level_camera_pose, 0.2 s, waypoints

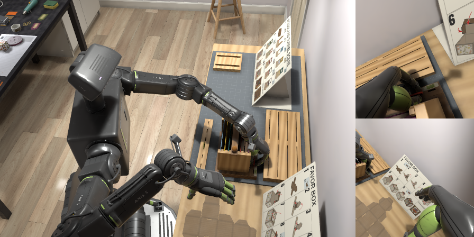R 29 949 553, 0 100 0, 100 0 7, 96, tips 15 -12 123, 21 106 124, 4 106 125, -13 107 122, -28 104 102. L 237 1282 895, -26 96 -11, -97 -26 -1, 5, tips 15 -36 125, 24 -56 125, 7 -58 124, -10 -41 61, -22 -40 55. Base. Camera 1332, -5 74 67, 100 7 0
R507737388500600500600500507096t500500500i500500500m500500500r500500500l500500500 L559821474474596489403474499005t500500500i500500500m500500500r500500500l500500500 B500500500

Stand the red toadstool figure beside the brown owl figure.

L559821474474596489403474499007t500501500i500499500m500500501r500500501l500500501
